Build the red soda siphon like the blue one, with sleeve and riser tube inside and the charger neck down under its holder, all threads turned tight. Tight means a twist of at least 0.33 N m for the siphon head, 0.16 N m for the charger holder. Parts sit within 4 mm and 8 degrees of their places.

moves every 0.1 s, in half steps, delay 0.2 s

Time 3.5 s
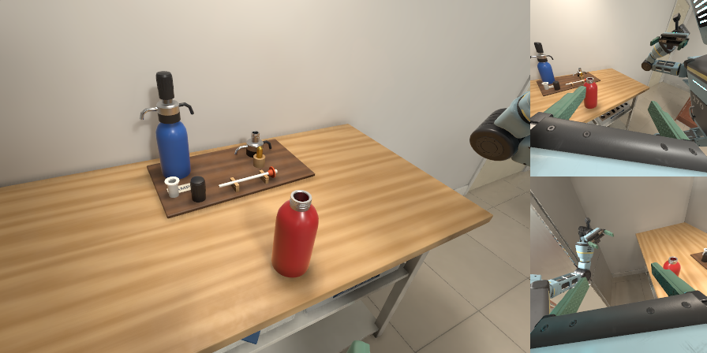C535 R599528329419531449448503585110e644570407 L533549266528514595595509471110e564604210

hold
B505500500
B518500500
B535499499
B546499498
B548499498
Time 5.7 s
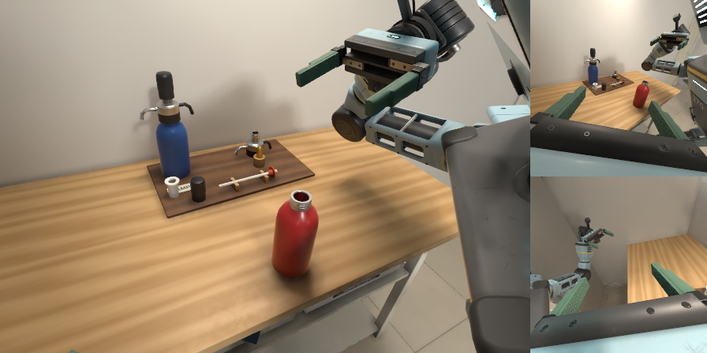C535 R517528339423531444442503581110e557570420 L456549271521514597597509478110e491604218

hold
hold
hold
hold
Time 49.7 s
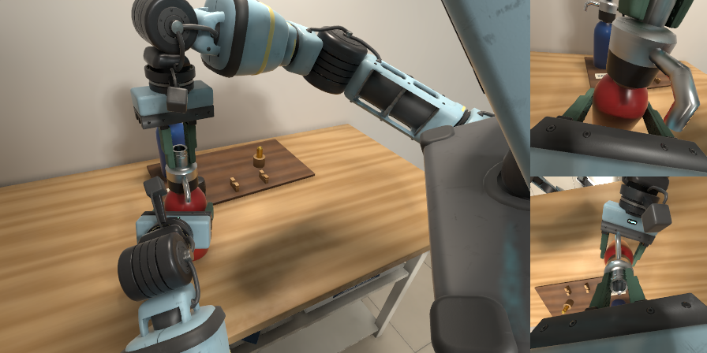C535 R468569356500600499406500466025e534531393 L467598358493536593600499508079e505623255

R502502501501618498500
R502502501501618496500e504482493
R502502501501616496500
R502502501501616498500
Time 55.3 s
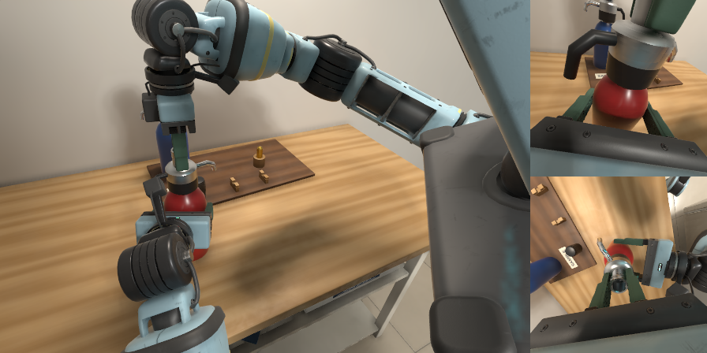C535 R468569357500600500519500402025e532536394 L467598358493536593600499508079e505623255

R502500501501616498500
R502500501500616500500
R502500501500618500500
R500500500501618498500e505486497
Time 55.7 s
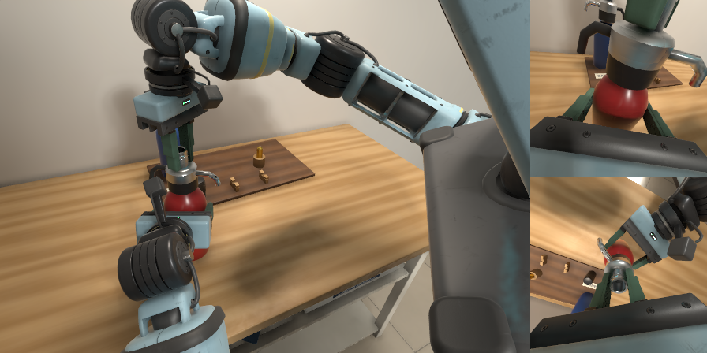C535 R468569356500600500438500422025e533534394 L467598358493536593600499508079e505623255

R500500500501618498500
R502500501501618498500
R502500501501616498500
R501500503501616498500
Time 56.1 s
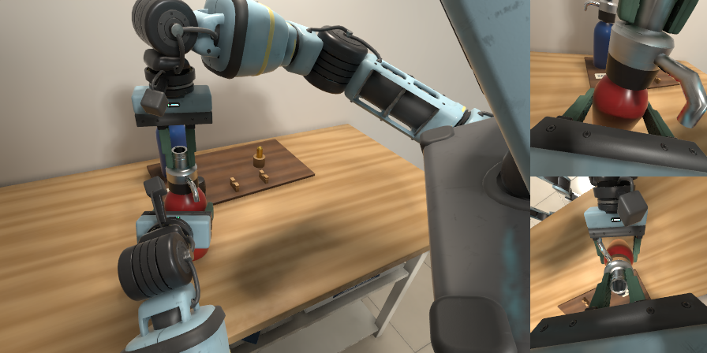C535 R468569356500600500400500498025e534531393 L467598358493536593600500508079e505623255

R502500501501618498500e505486497
R502502501501618498500
R502502501501616498500
R502502501501616498500
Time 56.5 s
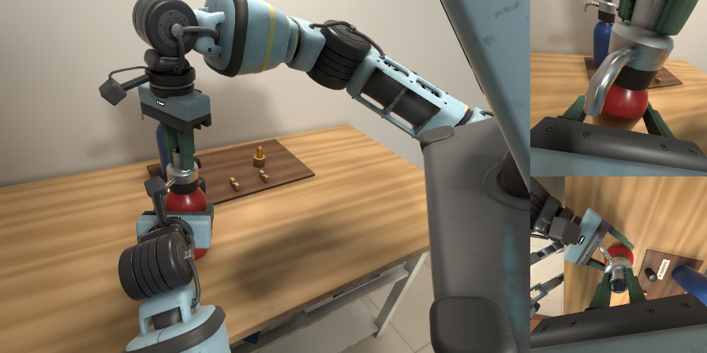C535 R468569357500600500434500575025e535529393 L467598358493536593600500508079e505623255

R502502501501616498500e504480493
R503502499501618498500
R503502499501618498500
R503502499501616498500
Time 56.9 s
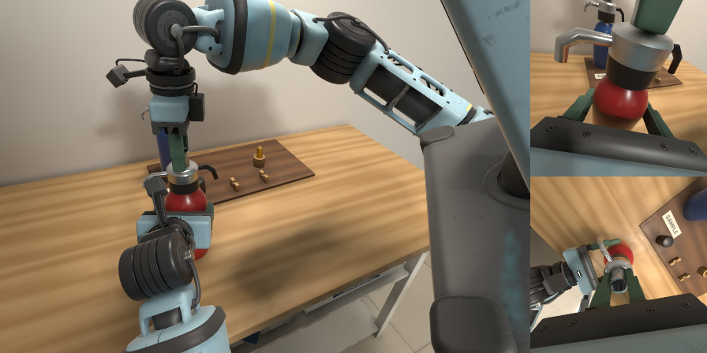C535 R468569357500600500515500599025e536525392 L467598358493536593600500508079e505623255

R503502499501616498500
R503502499501616498500
R503502499501616498500e506480489
R503502499501616496500
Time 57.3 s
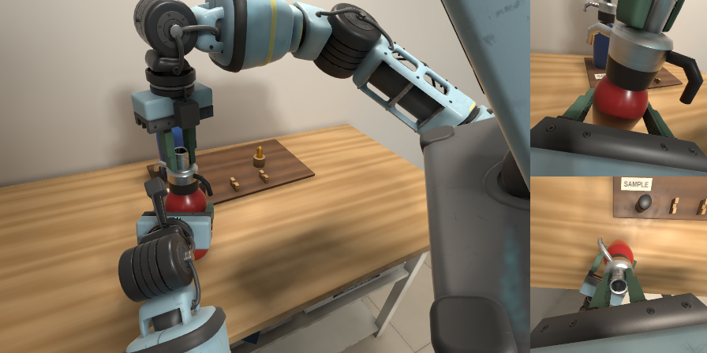C535 R468569357499600500585501552025e537522391 L467598358493536593600500508079e505623254

R503502499501618496500
R503502499501618498500
R503502499501610498500
R503502499499578497500e504484489
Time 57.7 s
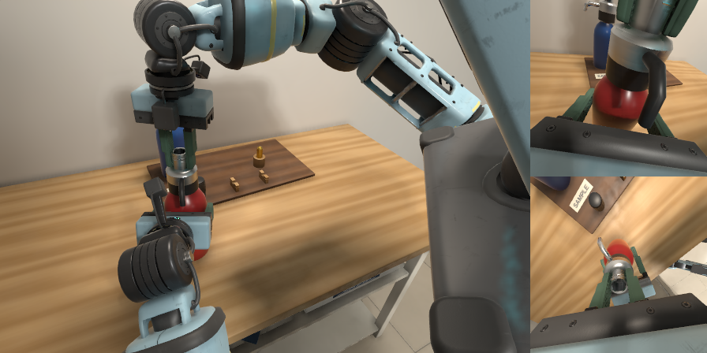C535 R468570357500600500595500468025e538518389 L467598358493536593600500508079e505623255

R502502501499542497512
R502502501501516498500
hold
R500500500500500500500
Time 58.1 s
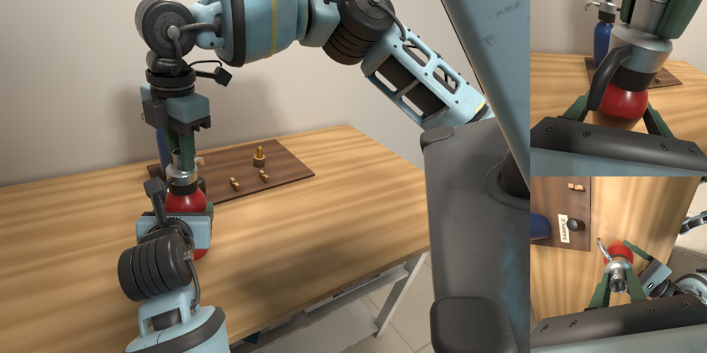C535 R468570357500600500575500434037e539516387 L467598358493536593600499508079e505623255

R500500500498492499500
R500500500498450499500
R500500500499406502500
R500500500499384502500
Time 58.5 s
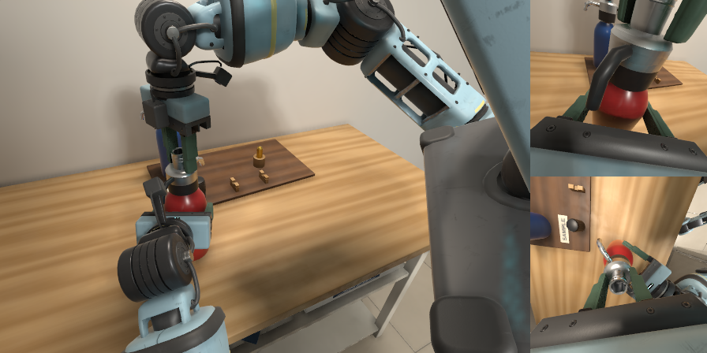C535 R468570357501600500584500446037e538517387 L467598358493536593600499508079e505623255

R501500498500380500500
R501500498500380500500
R500500500499380502500
R500500500497380501500e497512508
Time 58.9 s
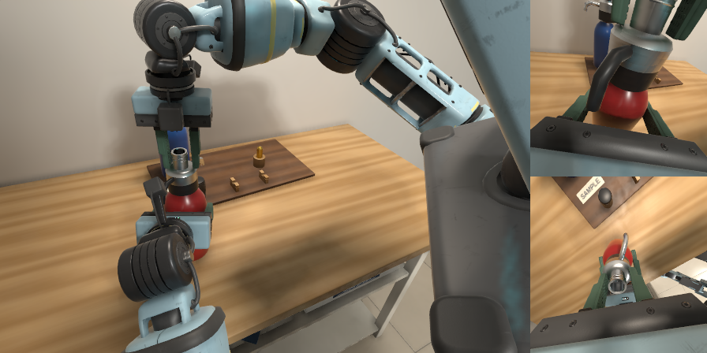C535 R468570356500600500595499530037e537521390 L467598358493536593600499508079e505623255

R500500500498380499500
R500500500499380502500
R500500500499380502500
R500498500499382502500
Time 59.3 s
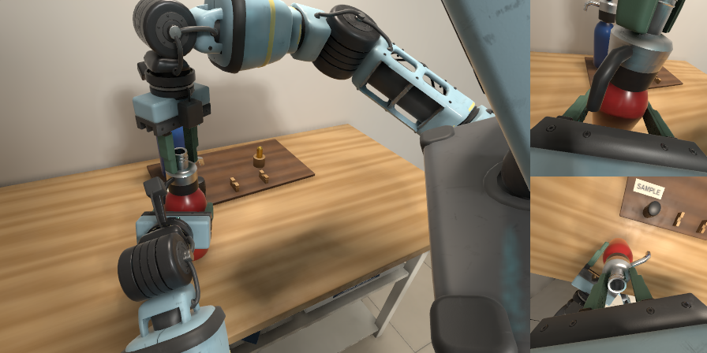C535 R468570356500600500536500593037e536525392 L467598358493536593600499508079e505623255

R501500498499380502500
R500500500499380502500
R500500500500380500500
R500500500500380500500e496508499
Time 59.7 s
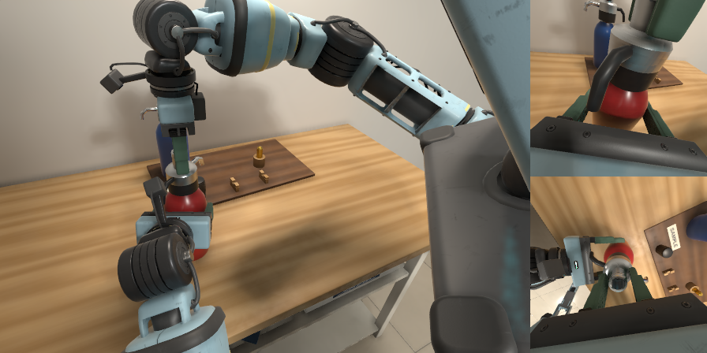C535 R468570357500600500450500587037e535529393 L467598358493536593600499508079e505623255

R501500498499380502500
R500498500499380502500
R500500500499380502500
R500500500500380500500
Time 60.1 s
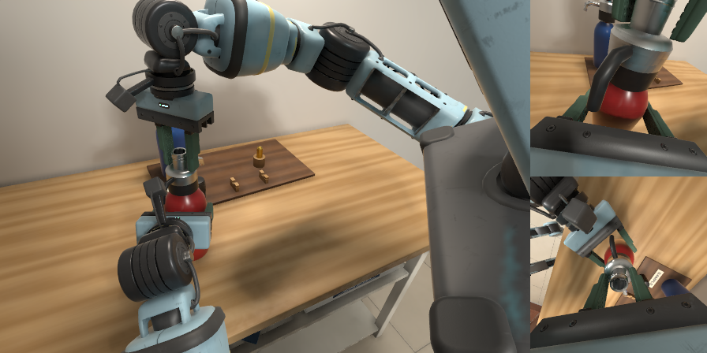C535 R468570357500600500401500515037e534531393 L467598358493536593600499508079e505623255

R500500500500380500500
R500500500499380502500
R500500500499388502480e499504502
R502498501500430500500
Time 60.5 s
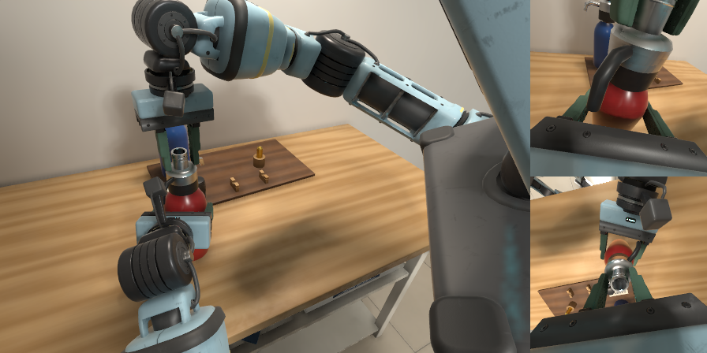C535 R468570357500600500426500432037e533534394 L467598358493536593600499508079e505623255

hold
R501500498500496500500
L501498498501500498500
R500500500
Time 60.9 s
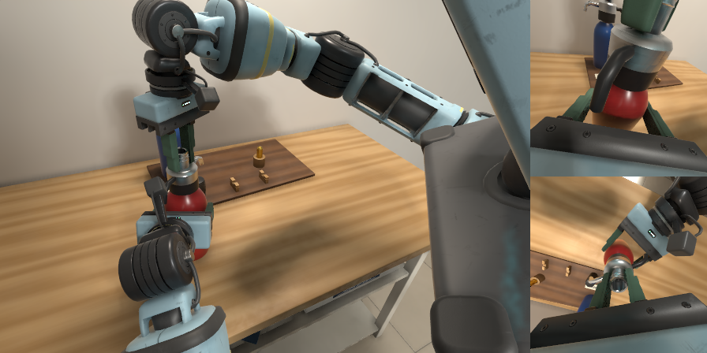C535 R468570357500600500451500413025e533534394 L467598358493536593600500508079e505623255

L500498500
hold
R502500501
R502500501500508500500
R502500501500550500500e507476498
R500500500501594498500
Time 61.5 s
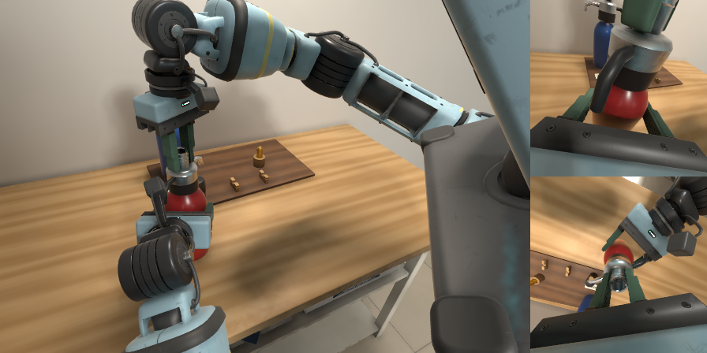C535 R468570357500600500450500413025e533534394 L467598358493536593600500508078e505623255

R500502500501616498500
R500502500503620499500
R502502501503620499500e507484498
R502502501501620498500
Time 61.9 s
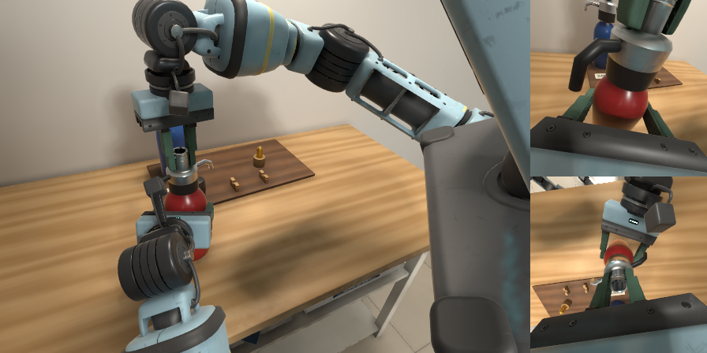C535 R468570356500600499407500464025e534530393 L467598358493536593600499508078e505623255

R502502501501620498500
R502502501501618498500e504484495
R502502501501612496500
R502502501501608496500
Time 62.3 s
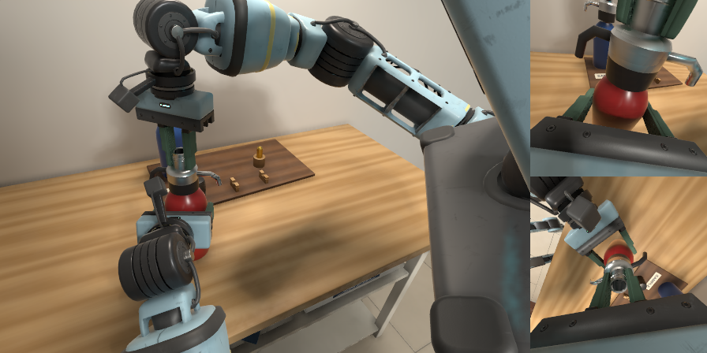C535 R468570357500600500414500550025e535527393 L467598358493536593600499508078e505623255

R503502499501610498500
R503502499501616498500
R503502499501618498500
R503502499501618498500
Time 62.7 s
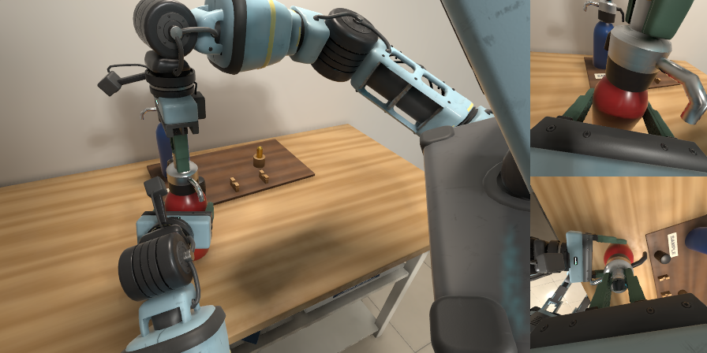C535 R468570357500600500479500598025e536524391 L467598358493536593600500508078e505623255

R503502499501620498500
R503502499501620498500
R503502499499600497500
R503502499499574497500
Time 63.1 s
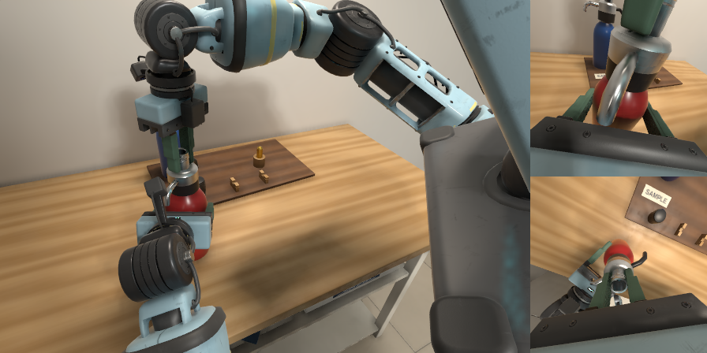C535 R468570357499600500563500578025e537521390 L467598358493536593600500508078e505623255

R503502499501560498500e503486491
R503502499501556498500
R503502499501540498500
hold
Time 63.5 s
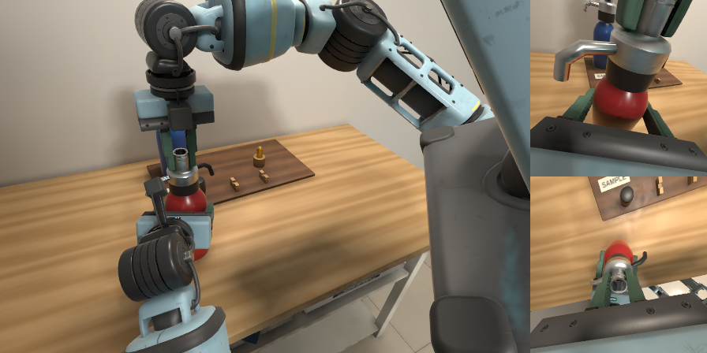C535 R468570357500600500594500533026e538518389 L467598358494536593600499507078e505623255

R502502501501504498500
hold
R502502501501502498500
R502502501501514498500
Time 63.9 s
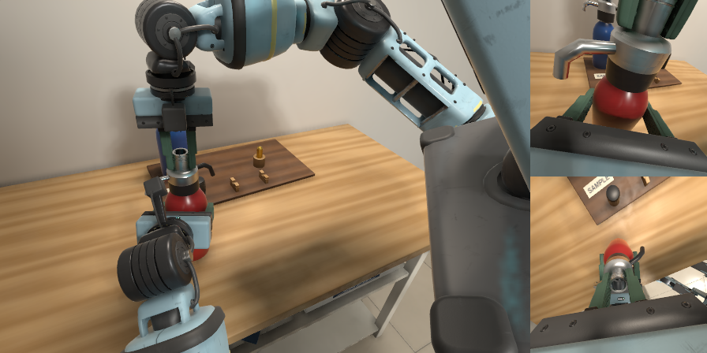C535 R468570356500600500598500521026e538518388 L467598358494536593600499507078e505623255

R502502501501532498500
R501502503501530498500
hold
R502502501501504498500
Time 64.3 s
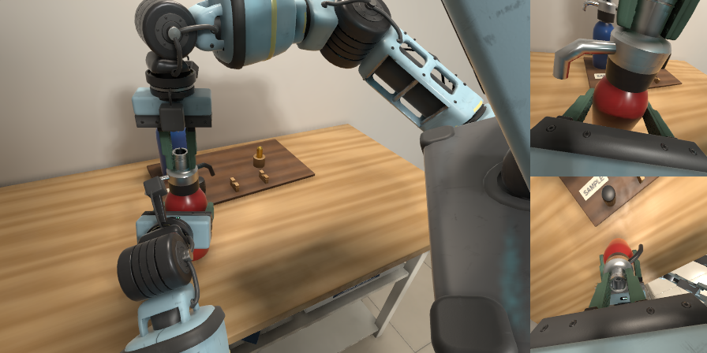C535 R468570356500600500600500507026e538517388 L467598358494536593600499507078e505623255

hold
R502502501501500498515
hold
hold
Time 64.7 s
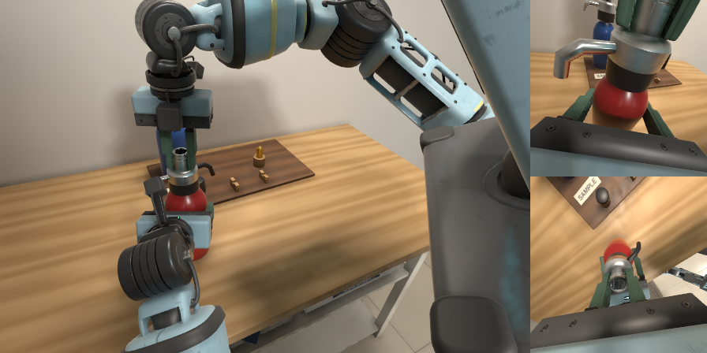C535 R468570356500600500600500503027e538517388 L467598358493536593600499507078e505623255

hold
hold
R500492500
R500478500
R499460502
